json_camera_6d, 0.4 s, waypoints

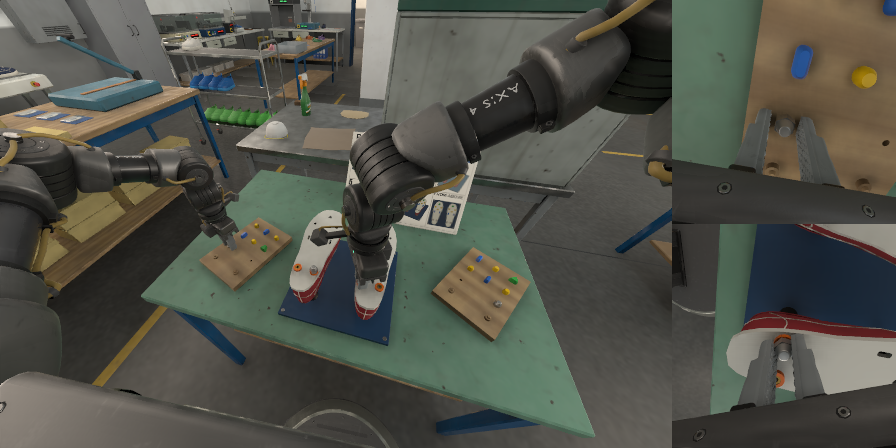R 55 119 483, 0 71 70, -18 -69 70, 15. L -347 65 732, 0 71 71, 81 41 -41, 25. Base. Camera 593, 0 -71 -71
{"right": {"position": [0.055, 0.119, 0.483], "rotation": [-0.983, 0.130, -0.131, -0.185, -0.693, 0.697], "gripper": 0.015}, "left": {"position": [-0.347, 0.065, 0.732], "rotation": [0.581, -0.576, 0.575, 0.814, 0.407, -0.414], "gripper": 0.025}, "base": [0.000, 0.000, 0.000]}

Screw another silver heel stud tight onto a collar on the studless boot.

{"right": {"position": [0.055, 0.119, 0.482], "rotation": [-0.724, -0.487, 0.489, 0.690, -0.510, 0.514], "gripper": 0.000}, "left": {"position": [-0.347, 0.065, 0.732], "rotation": [0.581, -0.576, 0.575, 0.814, 0.407, -0.414], "gripper": 0.025}, "base": [0.000, 0.000, -0.001]}
